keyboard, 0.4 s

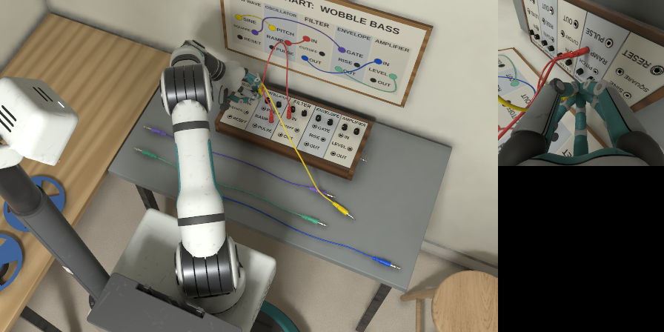R -23 1411 1012, 67 74 4, -40 32 86, 3, tips 0 -12 147, 7 -4 144, 5 6 144, -5 6 145, -17 3 147. Base. Camera 2347, -3 88 48, 100 3 0

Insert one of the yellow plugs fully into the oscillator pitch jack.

> d10 f8 w2 k2 e3 l2
